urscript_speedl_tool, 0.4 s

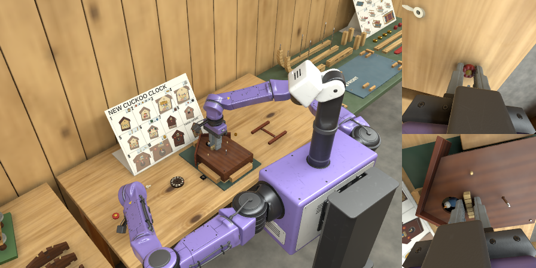R 9 1103 1240, -1 100 -1, 66 -1 -75, 21. L -269 1164 841, 1 100 -1, 79 -1 -61, 23. Base. Camera 2031, -3 64 77, 100 5 0

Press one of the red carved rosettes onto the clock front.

speedl(in_tool([0.037, -0.003, -0.070, 0.00, 0.01, -0.01]), a=5) # right
rq_move(184) # right
speedl(in_tool([0.149, -0.007, -0.075, 0.00, 0.00, -0.08]), a=5) # left
rq_move(255) # left
set_base([0.000, 0.000, 0.000])
